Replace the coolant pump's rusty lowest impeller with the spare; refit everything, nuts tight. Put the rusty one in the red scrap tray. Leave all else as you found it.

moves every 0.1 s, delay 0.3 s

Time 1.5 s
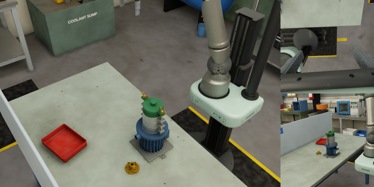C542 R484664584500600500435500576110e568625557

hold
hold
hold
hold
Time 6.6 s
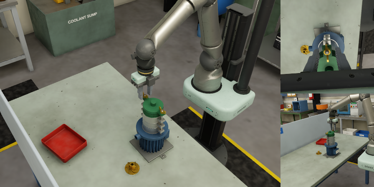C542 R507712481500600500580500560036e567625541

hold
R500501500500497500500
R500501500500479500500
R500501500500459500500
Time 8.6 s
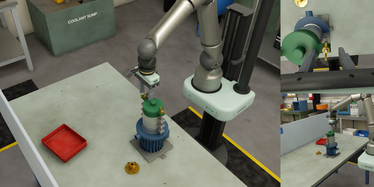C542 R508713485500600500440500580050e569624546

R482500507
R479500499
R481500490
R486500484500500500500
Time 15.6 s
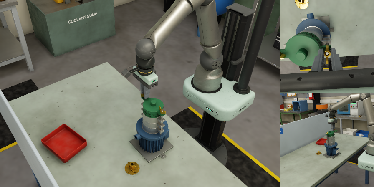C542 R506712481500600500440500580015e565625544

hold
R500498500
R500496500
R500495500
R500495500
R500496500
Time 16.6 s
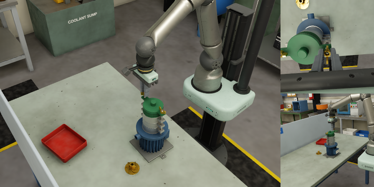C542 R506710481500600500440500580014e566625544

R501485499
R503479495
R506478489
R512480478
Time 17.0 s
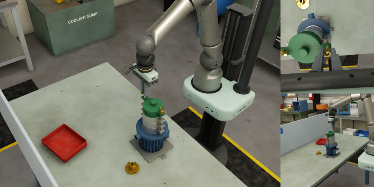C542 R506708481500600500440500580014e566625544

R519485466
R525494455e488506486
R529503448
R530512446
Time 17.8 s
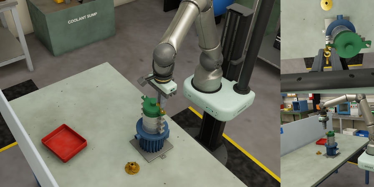C542 R525703449500600501440500580014e560630531

R516551470
R512557478
R509560485e486520477
R504562493
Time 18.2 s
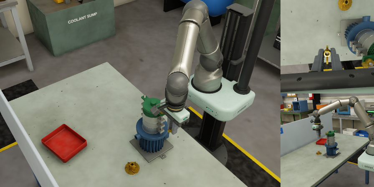C542 R534722432500600501440500580014e554638516

R501562498
R500558500
R500553500
R500547500
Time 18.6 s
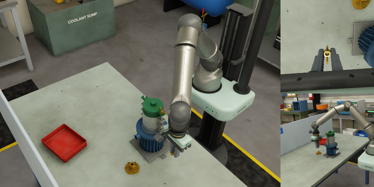C542 R536749428500600500440500580014e548647506

R500540500
R500532500
R499525500
R500517500
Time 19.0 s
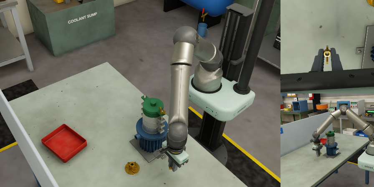C542 R536768428500600500440500580014e546654500

R500511500e496506497
Re496504499
hold
R500500500
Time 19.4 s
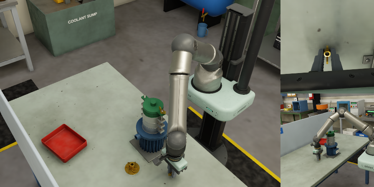C542 R536779428500600500440500580014e544660495

hold
R500500500500500500518
hold
hold
hold
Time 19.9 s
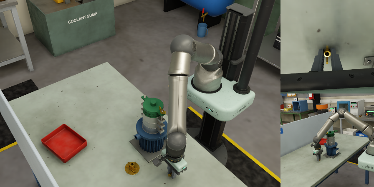C542 R536779428500600500440500580014e543660495

R500499500
R500493500
R500485500
R500476500500503500500
R500468500500507500504
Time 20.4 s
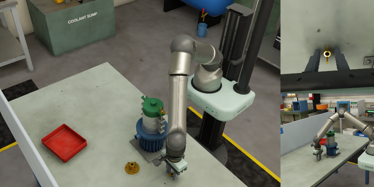C542 R536779428500600500440500580032e543660495

R500457501500513500500
R499449502500518500500
R498443503500522500500
R498440505500525500500
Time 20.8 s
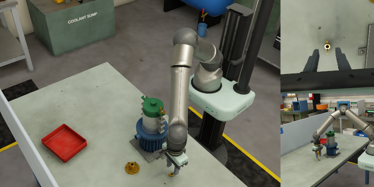C542 R536764428500600500449500586036e547652501

R498438507500527500500e517477522
R497439509501528500500
R494441512501529499500
R494441515500530500500
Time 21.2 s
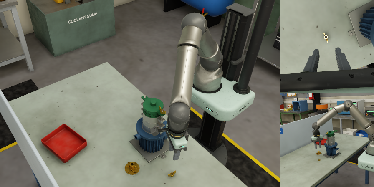C542 R536741430500600499478500598036e553643508

R492444520500530500500
R490448525500529500500
R487457529500528500500
R487467532500527500500
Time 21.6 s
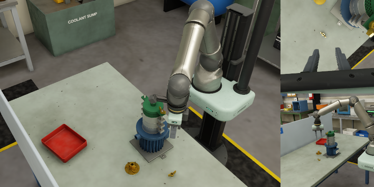C542 R533712437500600500528500596036e563633520

R487482532501525500500
R487494531501523500500
R489506524500520500500
R494515515500515500500
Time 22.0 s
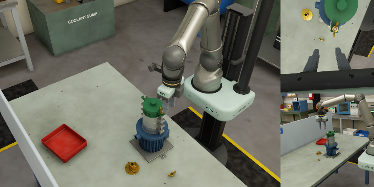C542 R528697449500600499561501579036e568628528

R497523507500508500500
R499527502500503500500
R500526500
R500522500
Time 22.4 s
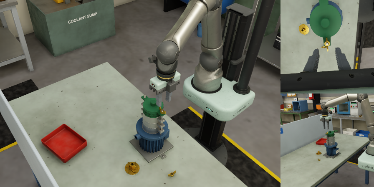C542 R524703458500600500580500559036e571626534

R500516500
R500510500
R500505500
hold
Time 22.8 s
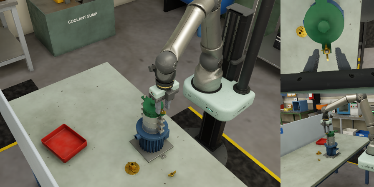C542 R524712458500600500581500559036e569627532

hold
R500500500500500500464
hold
hold
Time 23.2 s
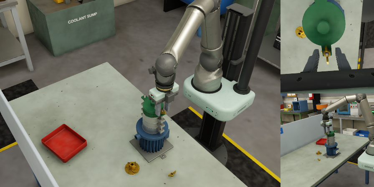C542 R524714458500600500581500559036e569627532

hold
R500500500500496500500
R500500500500478500500
R500500500500458500500
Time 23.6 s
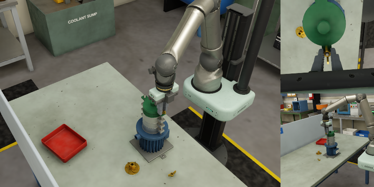C542 R524714458500600500581500559014e569627532

R500500500500449500500
R500500500500448500500
R500500500500448500500e492501504
R500500500500448500500
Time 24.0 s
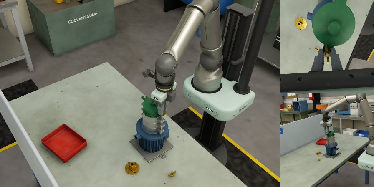C542 R524714458500600500549500587014e568627532

R500500500500448500500
R500500500500451500536
R500500500500469500500
hold
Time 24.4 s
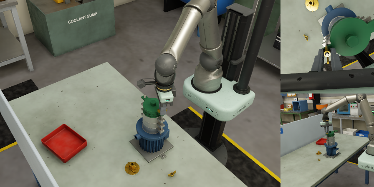C542 R524714458500600500464500593014e565627534

hold
R499500499
R495500494
R492500488
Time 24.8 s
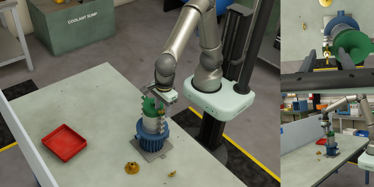C542 R524714458500600500440500580050e564627534

R497500482
R505500479
R511500481
R513500487
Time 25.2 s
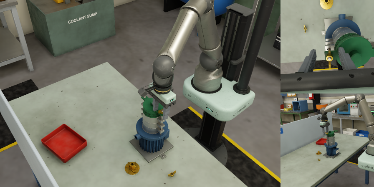C542 R522714454500600500440500580050e562629532

R518500494
R520500501
R519499510
R516499515
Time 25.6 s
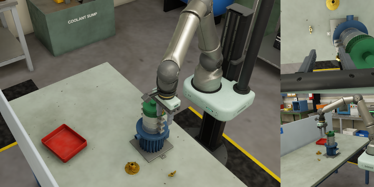C542 R527714447500600500440500580050e562630528

R508499518
R498500518
R489500514
R483500508501500500500
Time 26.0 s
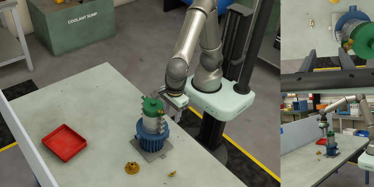C542 R533713453500600499440500580050e567627533

R479500499
R479500491
R484500484
R492500481
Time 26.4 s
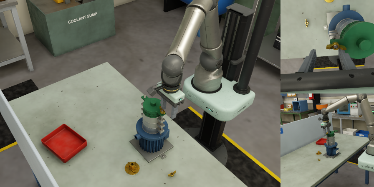C542 R528713456500600500440500580050e566627533

R502500482
R511499486
R518499493
R521500501
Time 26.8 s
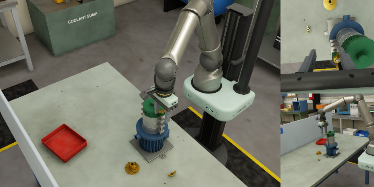C542 R524713449500600501440500580051e561630528

R519500509
R516500516
R507499519
R497499518
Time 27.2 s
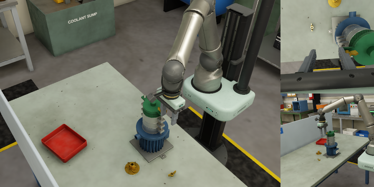C542 R531713449500600500439500579050e564629529

R489500513
R483500509
R479500500
R480500491
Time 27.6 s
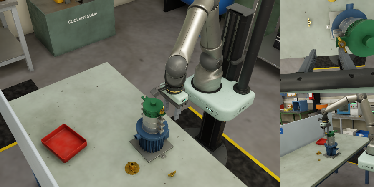C542 R532713455500600500439500579050e568627534

R485500484
R493500481
R503500482
R511500486
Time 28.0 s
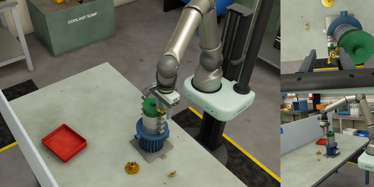C542 R524713453500600500440500580050e563629531

R518500493
R521500500
R520499509
R516499516
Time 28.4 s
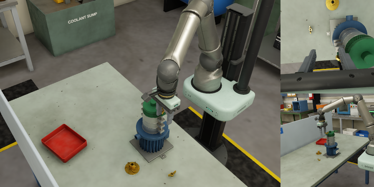C542 R527713448500600500440500580051e562630527

R508499519
R498500518
R489500514
R483500509
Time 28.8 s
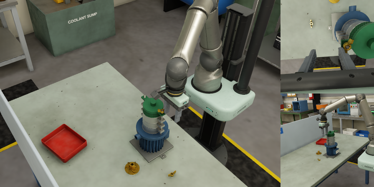C542 R533713452500600500439500579050e566628531

R479500499e486504497
R479500491
R484500484
R493500481
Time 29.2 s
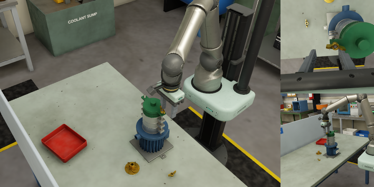C542 R527712456500600500439500580050e566627533

R503500482
R511500486
R518499493
R521500501
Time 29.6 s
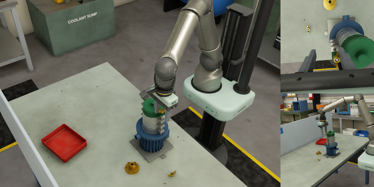C542 R524713449500600501440500580051e560630528

R519500509
R516499516
R507499519
R498500518
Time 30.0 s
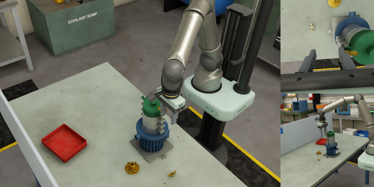C542 R530712448500600500439500580050e563629529

R489500513
R483500508
R479500499
R479500491
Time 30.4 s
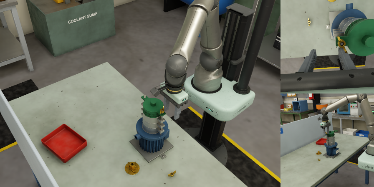C542 R532712455500600500439500579050e568626534

R485500485
R493500484
R499500497
R502500512
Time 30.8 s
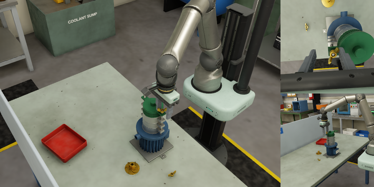C542 R524712454500600500440500580050e564628532

R503499519
R501500516
R499500509
R499500503500500500460
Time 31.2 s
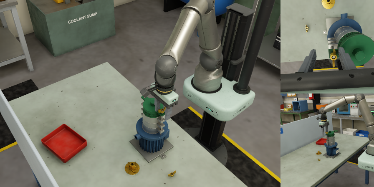C542 R524712456500600500440500580050e564628533

R500500500500500500460
R500500500500500500460
R500500500500500500485
hold
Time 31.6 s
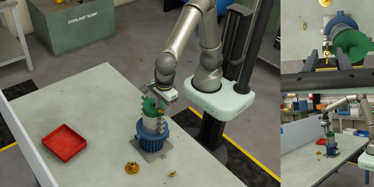C542 R524712458500600500440500580015e565627534

hold
hold
hold
R500499500
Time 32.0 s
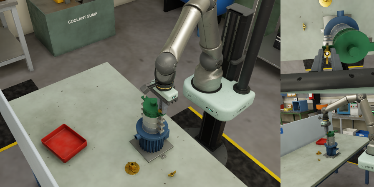C542 R524712458500600500440500580014e565627534

R500497500
R500495500
R500494500
R500496500
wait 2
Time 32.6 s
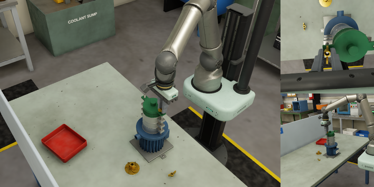C542 R524710458500600500440500580014e566627534

R500493500
R500486500
R500485497
R499489493
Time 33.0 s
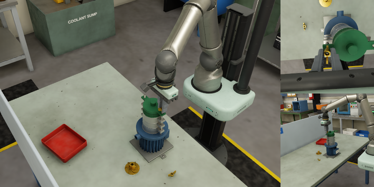C542 R524710458500600500440500580014e566627534

R497500484
R496510476
R495522468
R494532465
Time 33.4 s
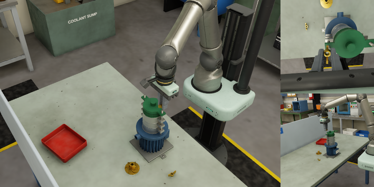C542 R523705454500600500440500580014e564628533

R494542463
R494549463
R495554467e477529467
R496558472
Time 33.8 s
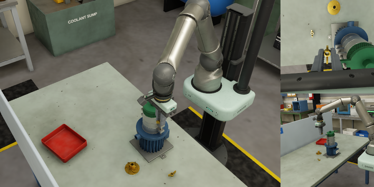C542 R521715442500600500440500580014e557633524

R496559477
R497560481
R497557487
R498552491
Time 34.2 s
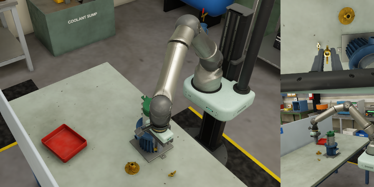C542 R519740428500600501440500580014e548646509

R499545495
R500539497
R500531499
R500525500
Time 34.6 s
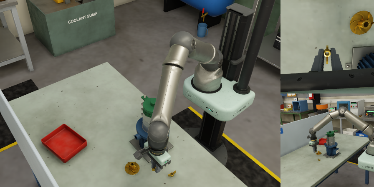C542 R518766422500600500440500580014e542661496

R500517500
R500511500
R500505500
hold
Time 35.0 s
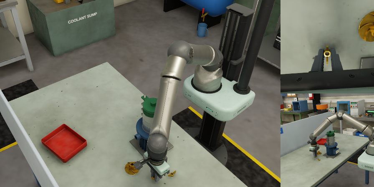C542 R518777422500600500440500580014e541666493

hold
hold
hold
R500500500500500500518
hold
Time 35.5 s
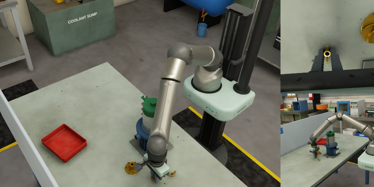C542 R518779422500600500440500580014e540667492

hold
hold
R500496500
R500489500
R500479500e500490508
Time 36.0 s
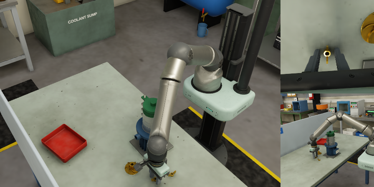C542 R518779422500600500440500580032e540667492

R500469500
R499457502500500500512
R500448503
R500441506
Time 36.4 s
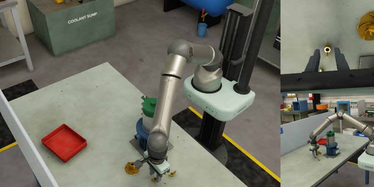C542 R518770422500600500440500580032e541663495

R500438509
R499437514
R498437519
R498439524
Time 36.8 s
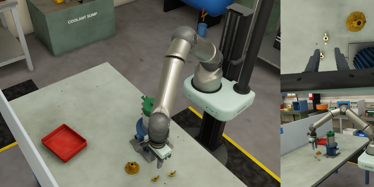C542 R518745424500600500440500580032e546651503

R498443529
R498447536
R498453543
R497462547
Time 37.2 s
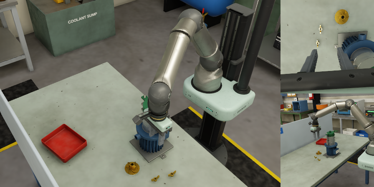C542 R517718435500600499440500580044e552639516

R497473548
R497486545
R497497540
R498508531
